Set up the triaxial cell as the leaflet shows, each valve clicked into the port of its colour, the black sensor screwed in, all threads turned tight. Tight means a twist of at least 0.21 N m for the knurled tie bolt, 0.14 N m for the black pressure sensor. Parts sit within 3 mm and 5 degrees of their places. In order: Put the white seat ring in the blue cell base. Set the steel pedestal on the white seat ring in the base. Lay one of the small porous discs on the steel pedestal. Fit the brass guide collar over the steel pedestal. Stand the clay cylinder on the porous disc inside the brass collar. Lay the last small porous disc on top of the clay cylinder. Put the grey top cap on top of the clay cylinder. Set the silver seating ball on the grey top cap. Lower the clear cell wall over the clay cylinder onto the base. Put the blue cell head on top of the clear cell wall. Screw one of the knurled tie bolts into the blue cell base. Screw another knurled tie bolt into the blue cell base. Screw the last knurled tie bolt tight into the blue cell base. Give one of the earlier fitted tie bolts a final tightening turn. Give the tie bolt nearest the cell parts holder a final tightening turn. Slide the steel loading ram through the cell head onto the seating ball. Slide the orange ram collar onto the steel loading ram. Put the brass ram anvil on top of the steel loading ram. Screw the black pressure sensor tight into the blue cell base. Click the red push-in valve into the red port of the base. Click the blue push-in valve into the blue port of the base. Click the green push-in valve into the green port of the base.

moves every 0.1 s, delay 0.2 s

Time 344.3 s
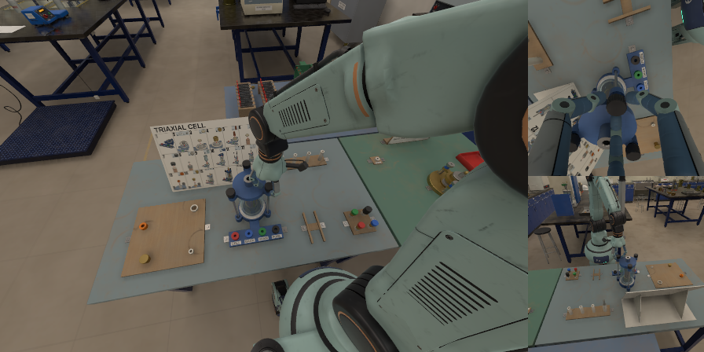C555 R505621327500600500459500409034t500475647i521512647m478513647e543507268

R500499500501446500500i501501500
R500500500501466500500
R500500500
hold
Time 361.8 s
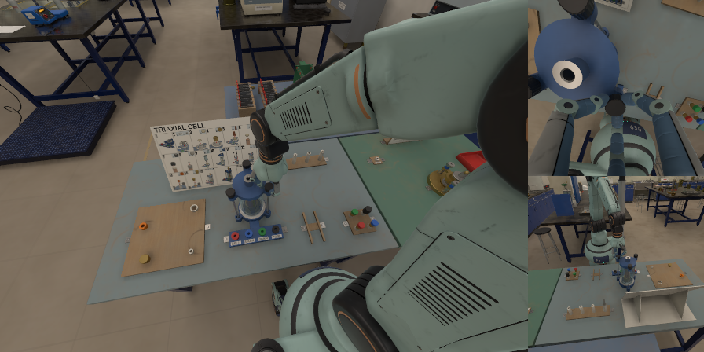C555 R505621327499600501599501483021t500480646i517507646m486511645e543507268

R500500501500508500500m531472469
Rt501532480i459484467m531471469
hold
hold
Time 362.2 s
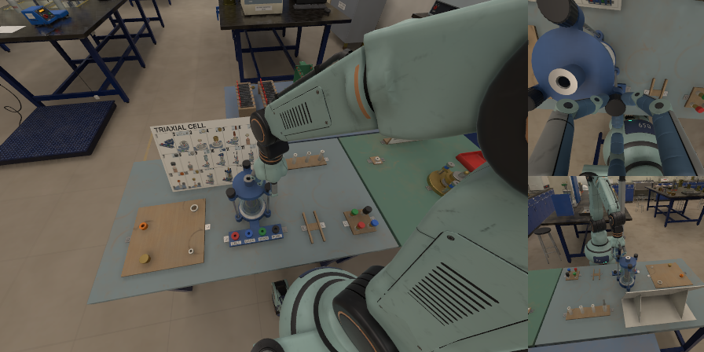C555 R505621327499600501596501471021t500480646i517507646m486511645e543507268

Rt500517492i477490487m519485488
Rt500501500i499500500m501500500
Rt500498500i501501500m498501500
Rt500496500i503502500m497501500
Rt500492500i507505500m493502500
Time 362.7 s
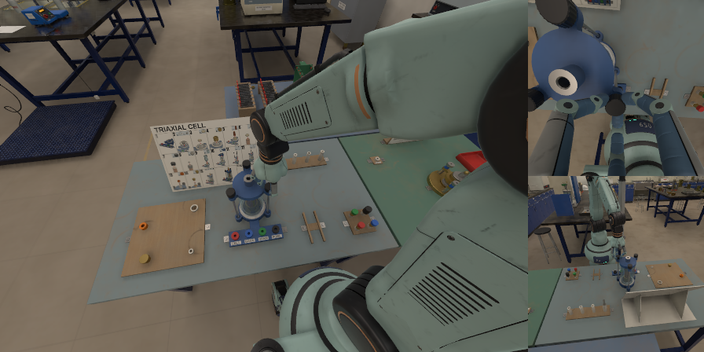C555 R505621327499600501596501471025t500479646i518508647m485512646e543507268

Rt500492500i507506500m491502500
Rt500496500
Ri502502500m497501500
hold
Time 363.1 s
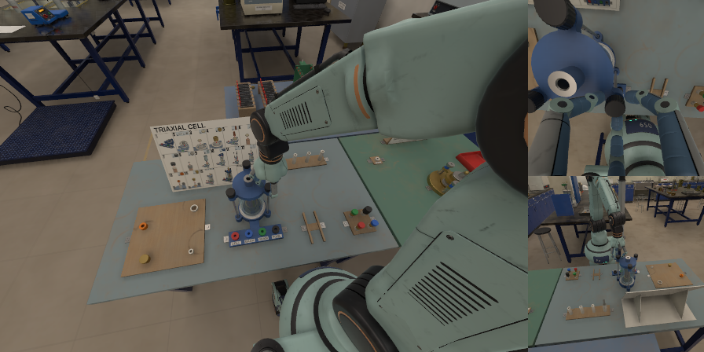C555 R505621327499600501595501470040t500471646i524513646m477514646e543507268

hold
R500495499
R500486500
R499480501500496500500
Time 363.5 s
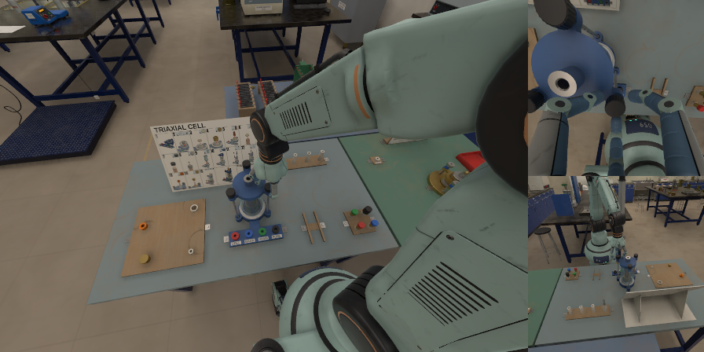C555 R505621327499600501595501470042t500471646i525514646m475515646e544506267

R498479502500490500500
R496482506500478499500
R493488509500464499500
R490493511500455500500
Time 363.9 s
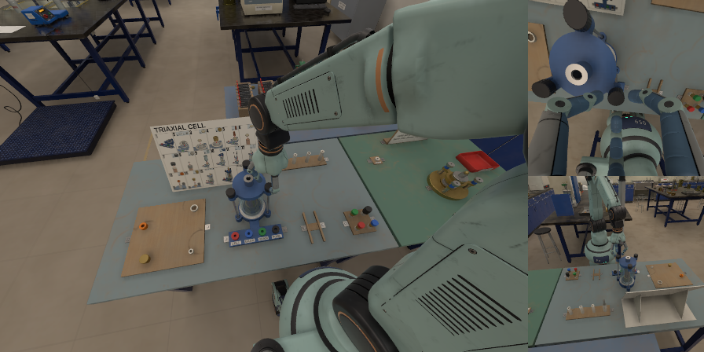C555 R504612328499600501599501487042t500471646i525514646m475515646e545506264

R490496512500451500500
R490499513500451500500
R490501512500451500500
R490502512500451500500
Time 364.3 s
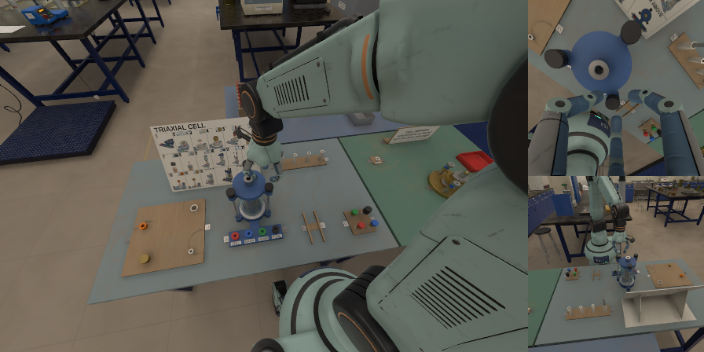C555 R500610333499600501584500555042t500471646i525514646m475515646e542507268

R491502512500451500500
R491502512500451500500
R490502512500450500500
R490501512500450500500
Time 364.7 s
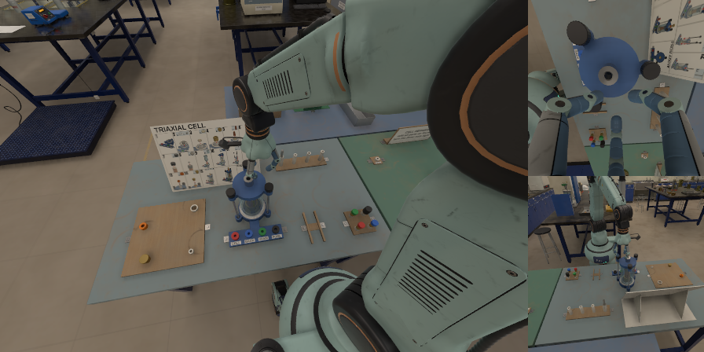C555 R496611338499600501525499597042t500471646i525514646m475515646e539509273

R490501512500450500500
R491502512500451500500
R491502512500451500500
R490502512500450501500
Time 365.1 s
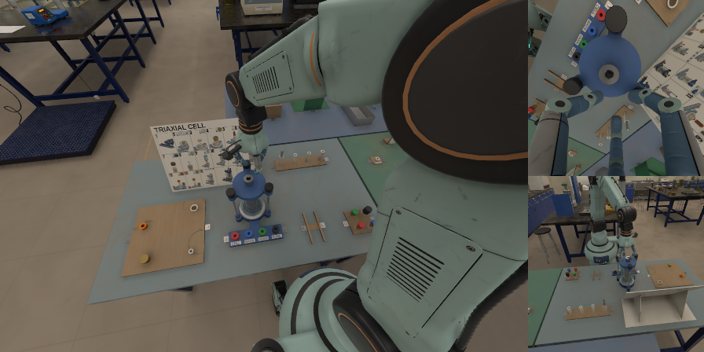C555 R491611344499600501452499588042t500471646i525514646m475515646e536511278

R490502512501451501500
R491503512501452500500
R491504511500455500500
R493508508500465500500
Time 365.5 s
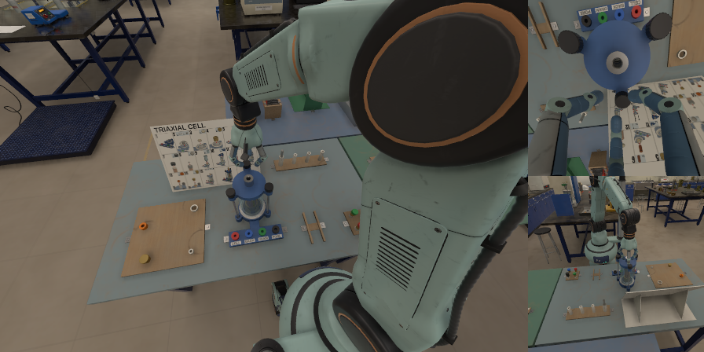C555 R487612349499600501406499533042t500471646i525514646m475515646e532514283

R496512505500480500500
R498515502500491500500
R500516501
R501514500500499500500
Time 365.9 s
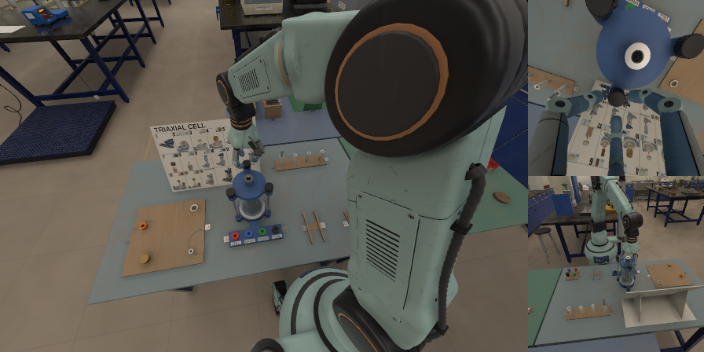C555 R485617351499600500400499497042t500471646i525514646m475515646e530516287

hold
R500501499
hold
hold
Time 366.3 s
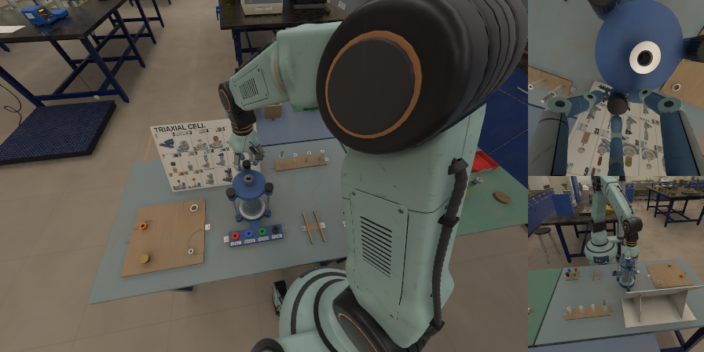C555 R485621351499600500400499496042t500471646i525514646m475515646e529517288

R499500499
R499500498
R500500498
hold
hold
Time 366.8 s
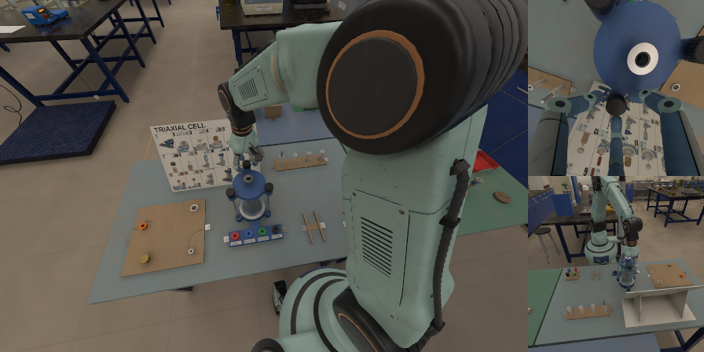C555 R485621351499600500400499496042t500471646i525514646m475515646e529517288

hold
Rt500504500i496498500m503497500
hold
Rt500504500i496498500m503498500
Rt500504500i496498500m503498500
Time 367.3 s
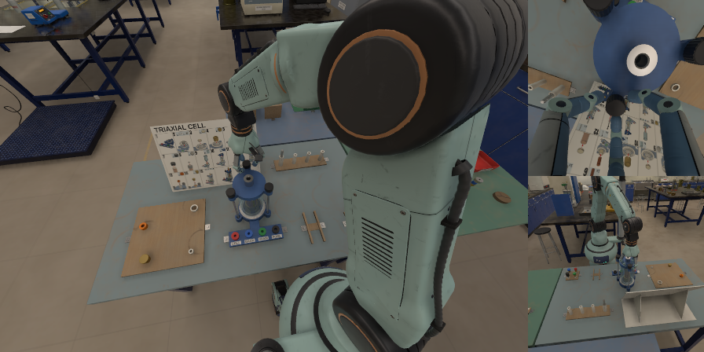C555 R485621351499600500400499496037t500474646i523513646m477513646e529517288

Rt500504500i496498500m503498500
Rt500504500i496498500m503498500
Rt500504500i496498500m504498500
Rt500502500i496498500
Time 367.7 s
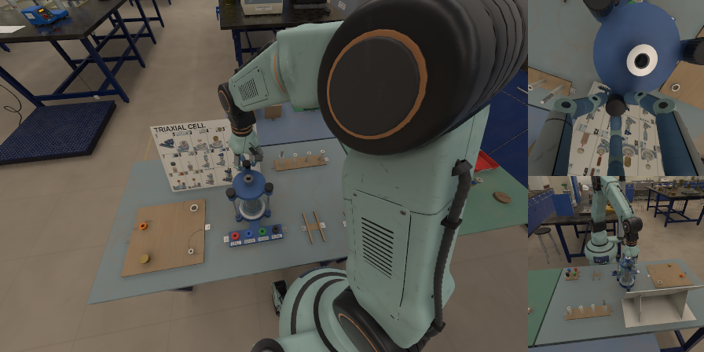C555 R485621351499600500400499496027t500479646i518510647m480511646e529517288

Rt500505498i493496497m506496497
Rt500518491i477487486m522487487
Rt500529482i465480472m534480473
Rt500532479i463479467m538479468
R500499500500513500500
R500499500500535500500m537479469
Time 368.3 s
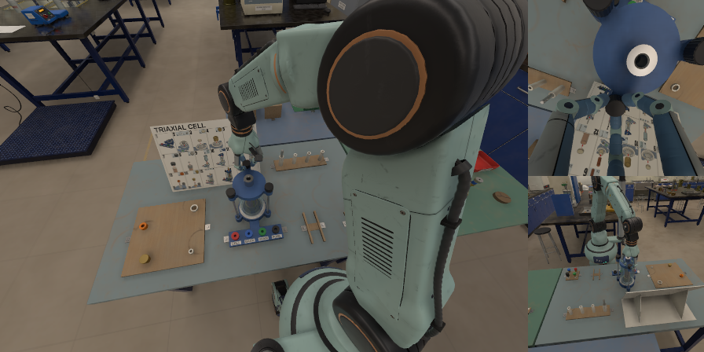C555 R485621350499600500400499496022t500481646i515509646m482510645e529517288

R500499500500545500500t500530481
R500499500500540500500m535477469
R500499500500534500500t500526485i466484475m529479477
R500499500500531500500t500523487i469486478m525480480
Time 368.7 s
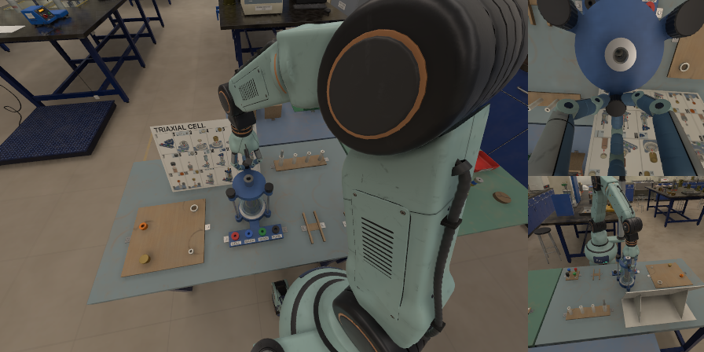C555 R485621351499600500410499544022t500482645i517507646m485512645e529517288

R500499499500531500500t500526484i465485473m529478476
R499499499500532500500t500529482i462483469m532476472
R499499500500531500500t500530481i460482467m533475470
R500499500500531500500i460483467
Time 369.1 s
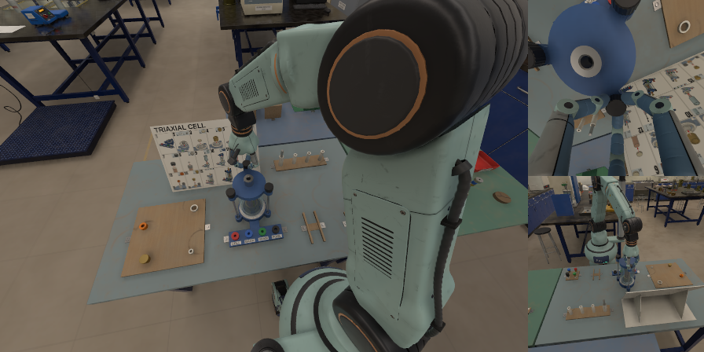C555 R485621351499600500440499580022t500481645i517507646m485512645e529517288

R500499500500526499500m532474470
R499499500500519499500
R499499500500513500500
R500500500500497500500
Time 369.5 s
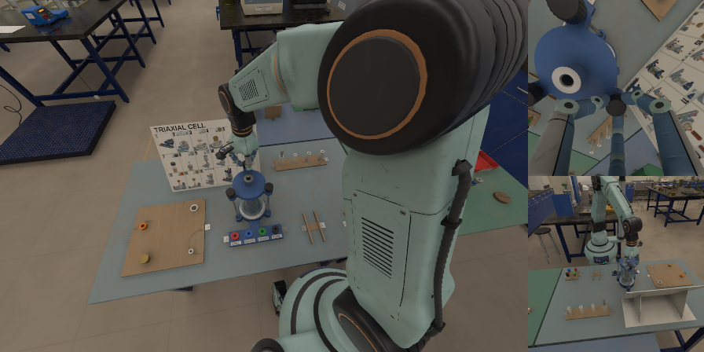C555 R485621351499600500477499597022t500482645i518506646m485512645e529517288

Ri459485467m531472470
hold
hold
hold
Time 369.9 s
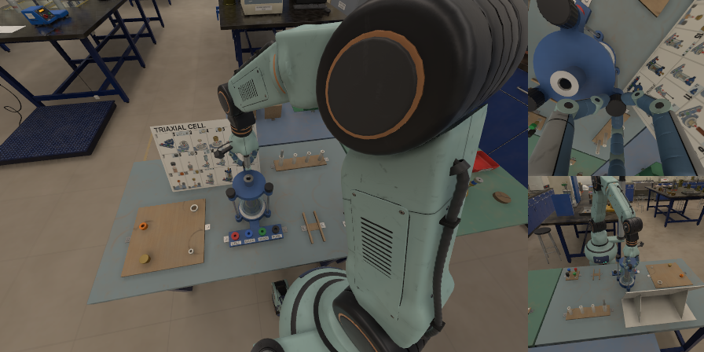C555 R485621351499600500476499597021t500481645i517507646m484511645e529517288

R500500500500505500500
R500500500500510500500
R500500500500512500500
R500500500500512500500i459485467m531472470
R500500500500512500500
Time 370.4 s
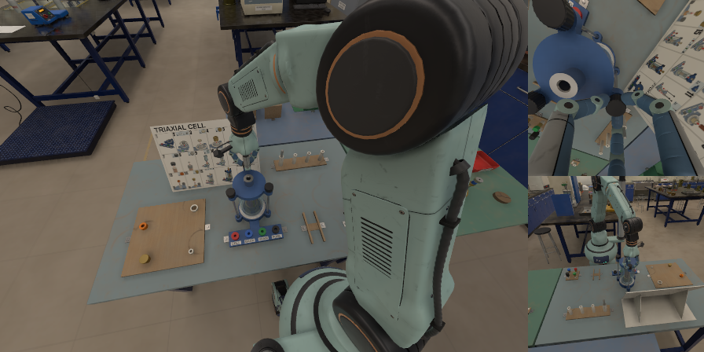C555 R485621351499600500485499599021t500481645i517507646m485511645e529517288

R500500500500512499500
R500500500500508499500
Rt501530481i459486467m530471470
hold
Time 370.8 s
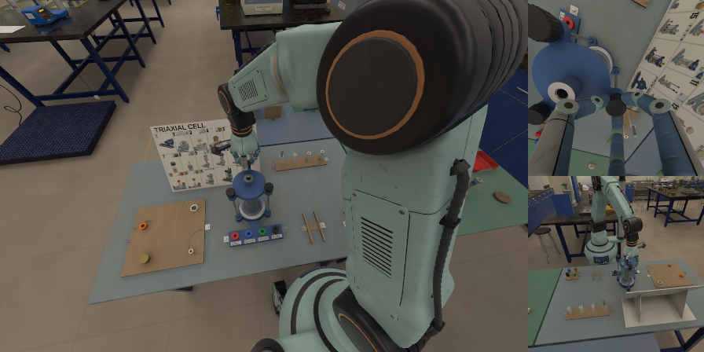C555 R485621351500600500501500600021t500481645i517507646m485511645e529517288

hold
Rt500516492i477490487m519485487
Rt500501500i499500500m501500500
Rt500498500i501501500m498501500
R500500500t500496500i502502500m496501500
Rt500493500i506505500m493502500
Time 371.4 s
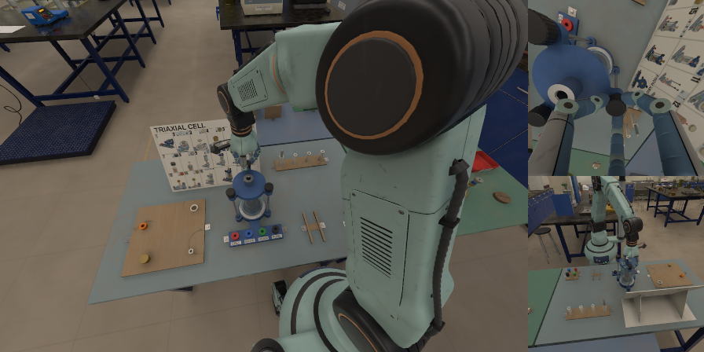C555 R485621351500600500502500600025t500480646i519507646m484513646e529517288

Rt500492500i507507500m492502500
Rt500495501i505505501m494501501
Rm497500501
Ri500501500
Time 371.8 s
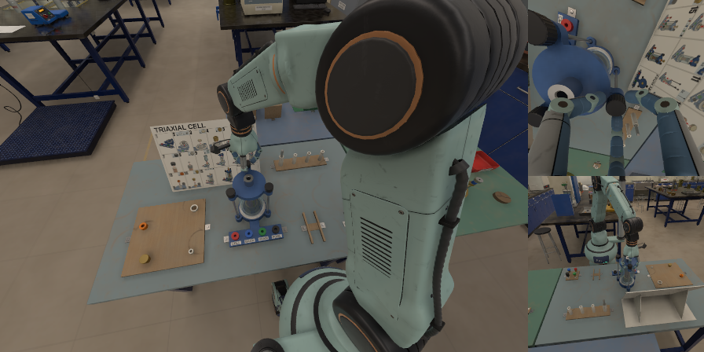C555 R485621351500600500502500600040t500472646i525513646m477515646e529517288

hold
R500495500
R500487500
R499480498500497500500
R498477495500491500500
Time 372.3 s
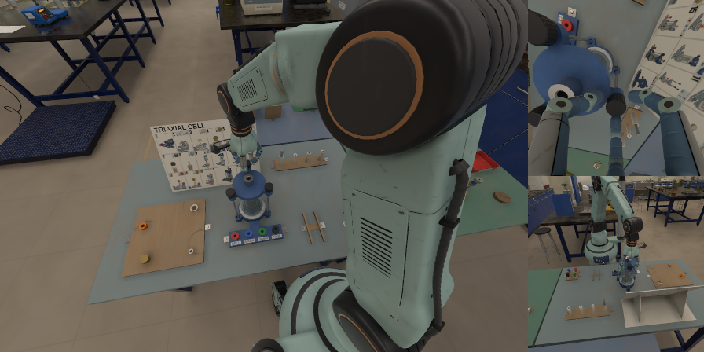C555 R485620351500600500502500600042t500471647i525514647m475515647e529516287

R496480489500479500500
R493486481500466500500
R491493476500457500500
R490498474499453500500
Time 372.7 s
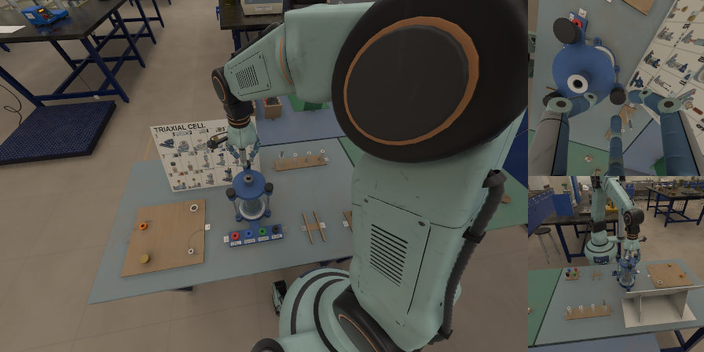C555 R483611347500600501479499598042t500471647i525514647m475515647e531513282

R490501475499451500500
R490504475499451501500
R491505474499451501500
R491505474500452500500
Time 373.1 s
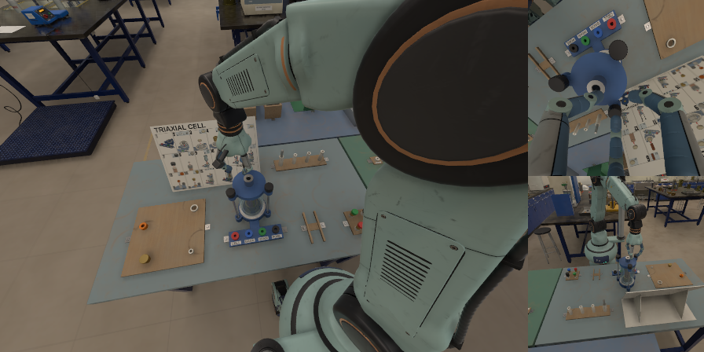C555 R479610336499600501420499561042t500471647i525514647m475515647e532511276

R491505475500454500500
R491506478499459500500
R494509484499469500500
R497513491500482500500
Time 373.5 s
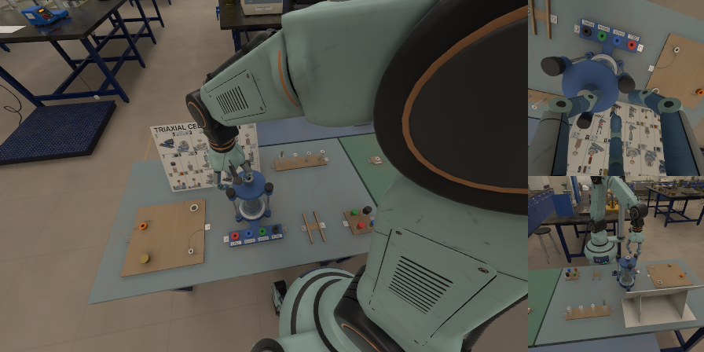C555 R475612325499600500400499495042t500471647i525514647m475515647e532510273

R499516496500492500500
R499517499
R500514500
hold
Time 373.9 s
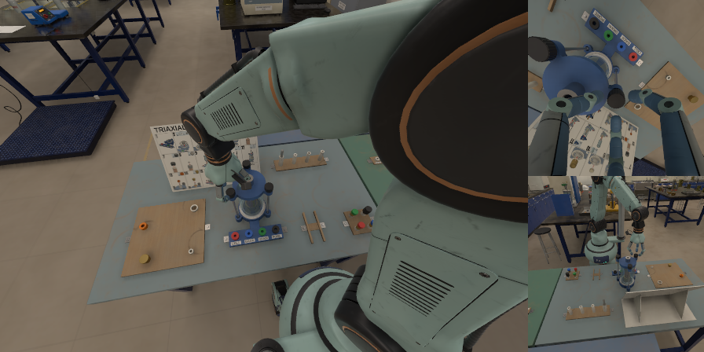C555 R474618321499600500405499470042t500471647i525514647m475515647e530510274

hold
hold
Rt500505500i496498500m504497500
hold
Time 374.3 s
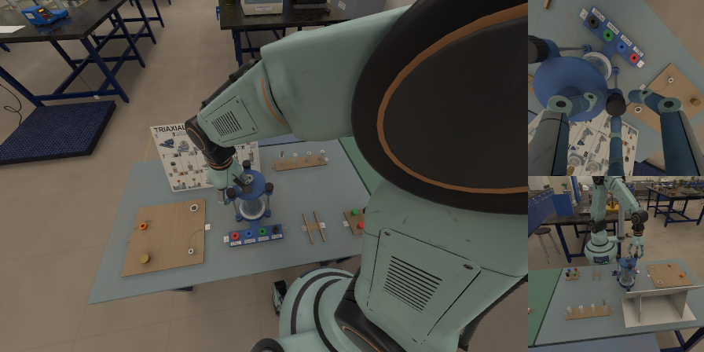C555 R474621321499600500404499470042t500471647i525514647m475515647e530511274

Rt500505500i496498500m505497500
Rt500505500i496498500m505498500
Rt500505500i496498500m505498500
Rt500505500i496498500m505497500
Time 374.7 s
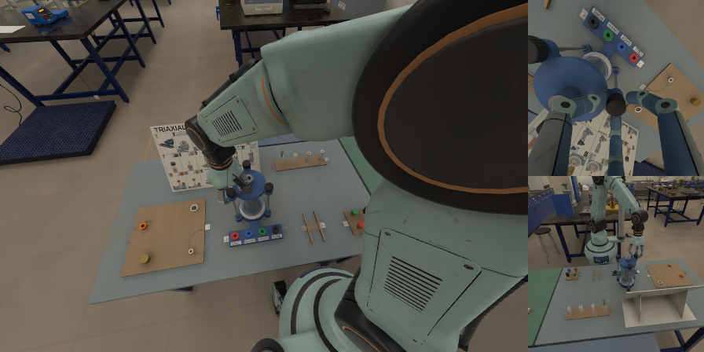C555 R474621321499600500404499471031t500477647i521512647m480511647e530511274

Rt500501500i496497500m500500499
Ri498499500m500500499
Rt500514494i485491492m518490491
Rt500525487i473485482m530483481
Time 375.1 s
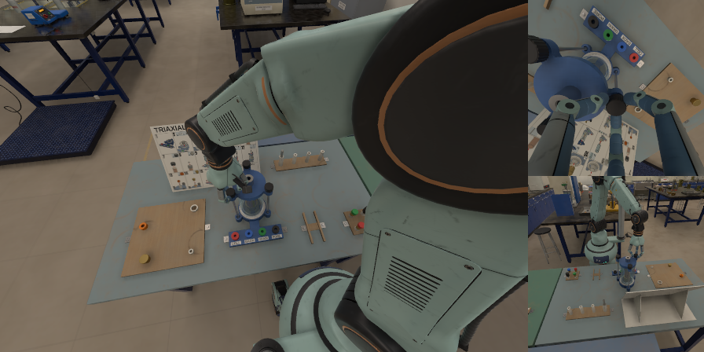C555 R474621321499600500404499471027t500479647i518510647m481511647e530511274

R500500501500513500500t500526485i472484479m531482478
R500500500500535500500i472484480m530482479
R500500500500544500500t500524486m529480479
R500500500500539500500t500525485i469484478m530479477
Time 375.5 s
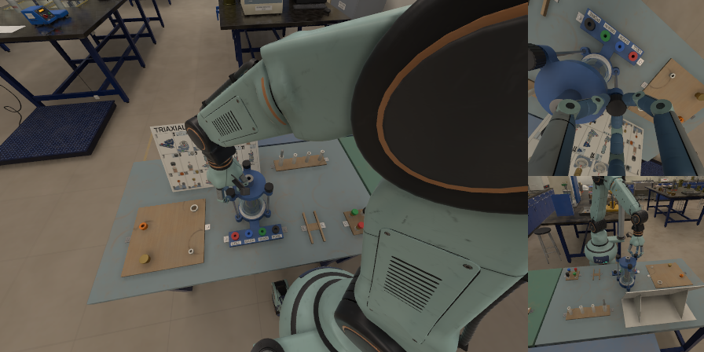C555 R474621321499600500400499495022t500482646i517509646m484511646e530511274

R500500500500533500500t500525486i470485479m529479479
R500500500500531500500t500524487i471485480m528480480
R500500500500530500500
R500500500500531500500
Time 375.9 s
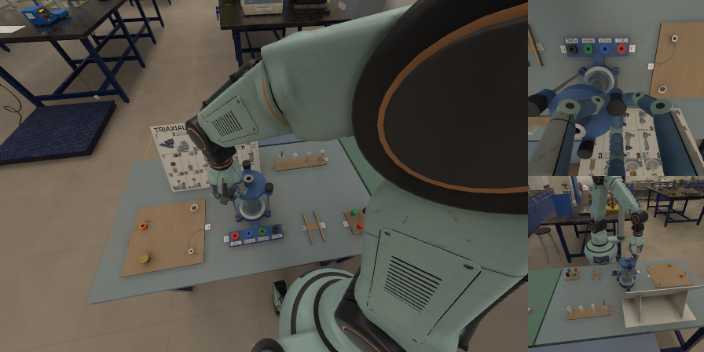C555 R474621321499600500411499546022t500482646i517509646m484511646e530511274

R500500500500531500500t500527484i467484476m530477476
R500499500500531500500t500530481i463483471m533475471
R500499500500532500500t500533478i460482467m535473467
R500499500500532500500
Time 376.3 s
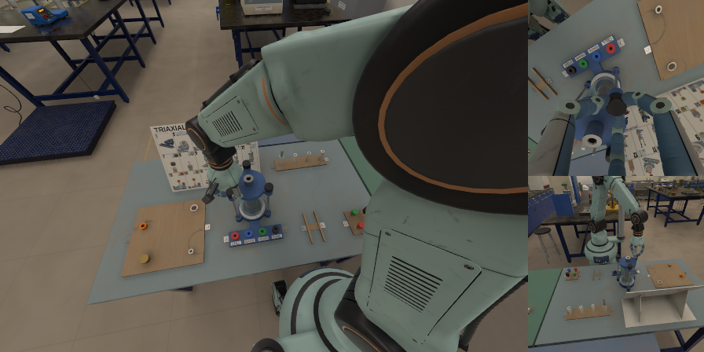C555 R474621321499600500441499581022t500482646i518508646m485512646e530511274

R500499500500527500500i460483467m534472468
R500499500500518500500i459484466m533471468
R499499500500512500500
R500500500500500500500i458486466m531470468
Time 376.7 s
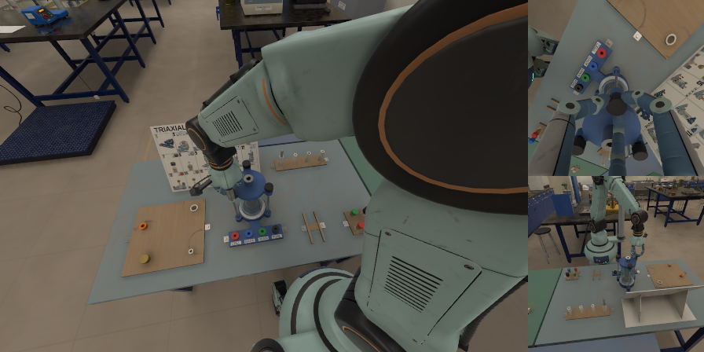C555 R474621321499600500476500597022t500482646i519506646m487513646e530511274

hold
R500500500500498500500
Rm531469468
Ri458486466
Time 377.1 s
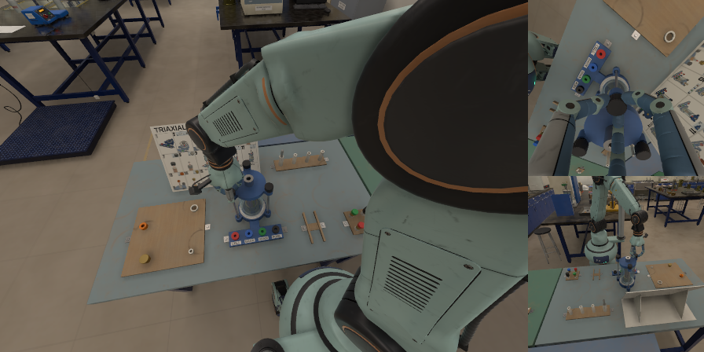C555 R474621321499600500475500597022t500482646i518507646m486512646e530511274

hold
R500500500500504500500
R500500500500509500500
R500500500500511500500t501532478i457487466m530468468
R500500500500512500500
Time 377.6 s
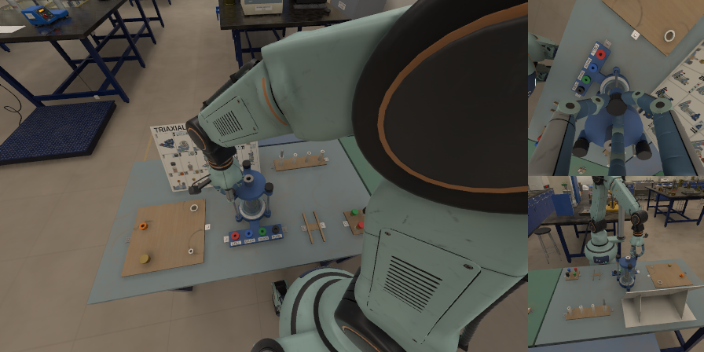C555 R474621321499600500481500598022t500482646i518507646m486512646e530511274

R500500500500513500500
R500500500500512500500t501532478i457488466m530467468
R500500500500509500500
hold
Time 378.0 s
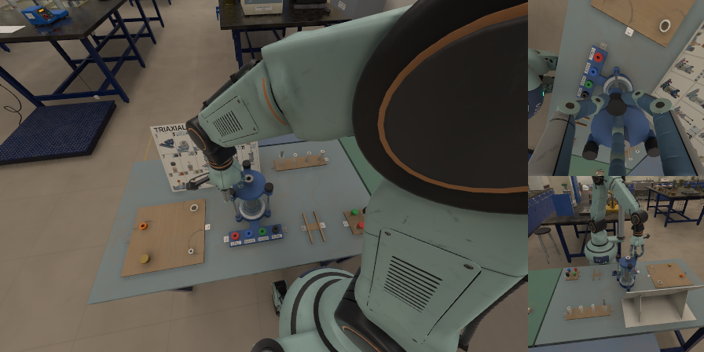C555 R474621321499600500497500600021t500482646i518507646m486512646e530511274

Rt501532478i456489466m529466467
Rt501532478
Rt501530481i458487468m530468469
Rt501514493i480492490m516485489
Rt500499500i500500501m500500501
Rt500498500i502502500m498501500
Rt500496500i503503500m496502500
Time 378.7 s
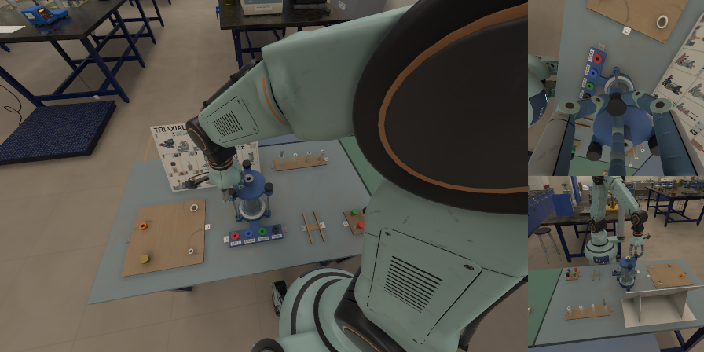C555 R474621321499600500500500600023t500481646i519506646m486512646e530511274

Rt500495500i503505500m493501500
Rt500495500i503505500m492500500
Ri501504500m495499500
Ri500502500
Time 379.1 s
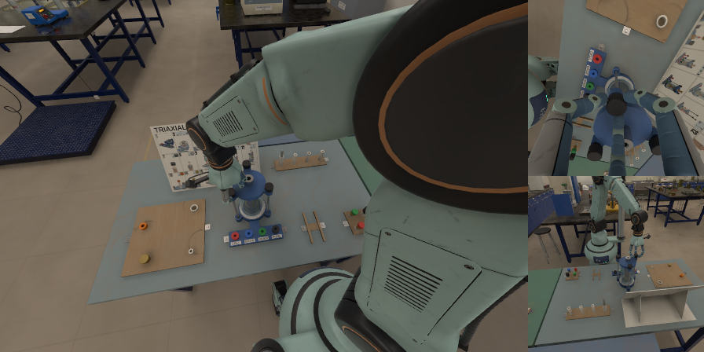C555 R474621321499600500501500600033t500475646i523510647m481514646e530511274

hold
R500499500
R500494500
R500486500
R502478503501498500500
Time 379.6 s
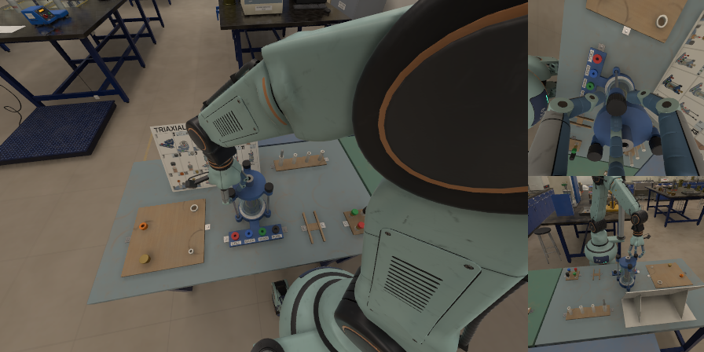C555 R474621321499600500501500600037t500473646i523513647m477513646e530510274

R505472508500496500500
R512476519500491500500
R520485531500486500500
R525494539500482500500
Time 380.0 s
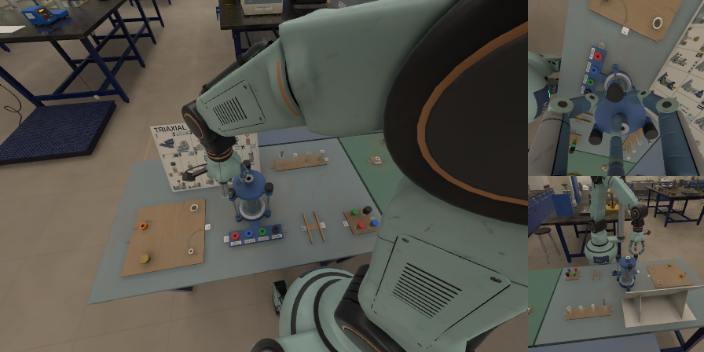C555 R475611324499600500496500600037t500473646i523513647m477513646e534509272

R527502541500480499500
R528507543501479499500
R528509543501479500500
R528509542501480500500
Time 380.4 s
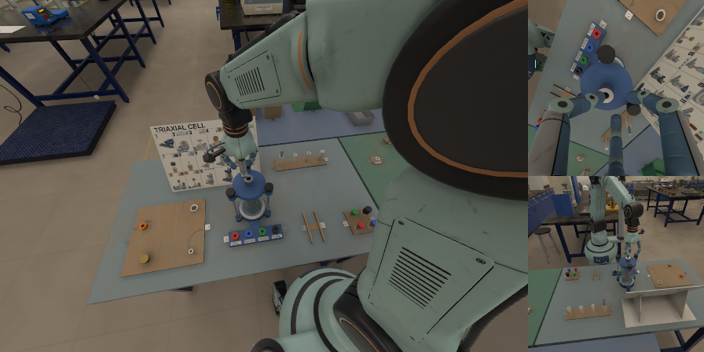C555 R487609341499600500469500595037t500473646i523513647m477513646e535511279

R528509542501480500500
R527509541501479499500
R527509542501479499500
R527509543501479500500
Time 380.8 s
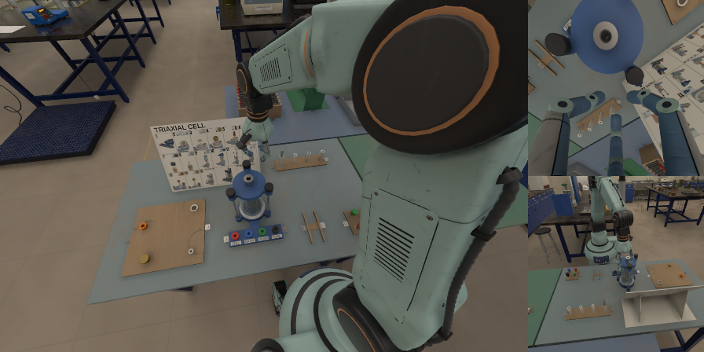C555 R499613359498600500442499581037t500473646i523513647m477513646e535516289

R527510542501480500500
R527514540501481500500
R526519539501481500500
R522528534501483499500
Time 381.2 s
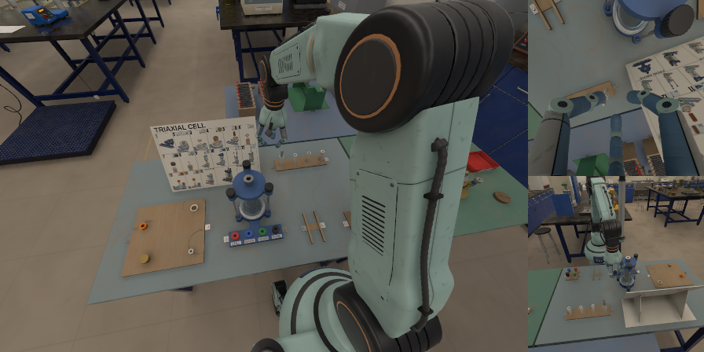C555 R511617378499600500420499560037t500473646i523513647m477513646e537524302

R518536528501486499500
R513542520501490500500
R507543511501494500500
R503535505
